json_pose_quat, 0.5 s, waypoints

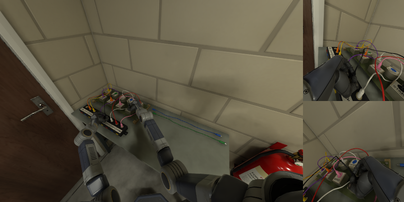R 684 119 84, 38 81 -45, 91 -42 3, 1, tips 18 35 106, 19 57 107, 6 45 65, -10 42 58, -22 42 52. L 624 277 57, 64 -52 -57, -70 -70 -13, 2, tips 18 -33 107, 19 -57 108, 7 -44 67, -10 -41 60, -22 -40 54. Base. Camera 117 -6 624, 75 -6 -66, -8 -100 0
{"right": {"position": [0.684, 0.119, 0.084], "rotation": [0.273, -0.713, -0.465, -0.448], "gripper": 0.001, "thumb": [0.018, 0.035, 0.106], "index": [0.019, 0.057, 0.107], "middle": [0.006, 0.045, 0.065], "ring": [-0.010, 0.042, 0.058], "little": [-0.022, 0.042, 0.052]}, "left": {"position": [0.624, 0.277, 0.057], "rotation": [0.121, 0.806, -0.365, 0.450], "gripper": 0.002, "thumb": [0.018, -0.033, 0.107], "index": [0.019, -0.057, 0.108], "middle": [0.007, -0.044, 0.067], "ring": [-0.010, -0.041, 0.060], "little": [-0.022, -0.040, 0.054]}, "base": [0.000, 0.000, 0.000]}

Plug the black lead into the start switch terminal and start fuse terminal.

{"right": {"position": [0.685, 0.119, 0.080], "gripper": 0.000, "thumb": [0.019, 0.049, 0.099], "index": [0.021, 0.044, 0.100], "middle": [0.006, 0.045, 0.064], "ring": [-0.010, 0.043, 0.057], "little": [-0.022, 0.042, 0.051]}, "left": {"position": [0.624, 0.278, 0.054], "rotation": [0.118, 0.811, -0.367, 0.441], "gripper": 0.000, "thumb": [0.018, -0.042, 0.103], "index": [0.020, -0.049, 0.104], "middle": [0.007, -0.044, 0.065], "ring": [-0.010, -0.042, 0.057], "little": [-0.022, -0.041, 0.052]}}
